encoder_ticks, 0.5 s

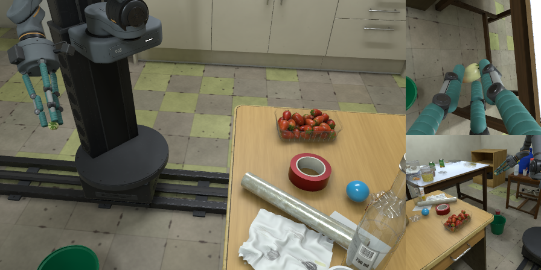R joints 2 92 24 127 -83 -57 127, 416 -377 853, 73 -27 -63, 66 7 75, 26. Torso joints 597. Base. Camera 1199 -597 1386, -57 53 -63, 68 73 0
2069,3090,2318,3491,1102,1396,3490,26,597,0,0,2048

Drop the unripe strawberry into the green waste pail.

2104,3005,2539,3363,1206,1428,3432,21,595,0,0,2048
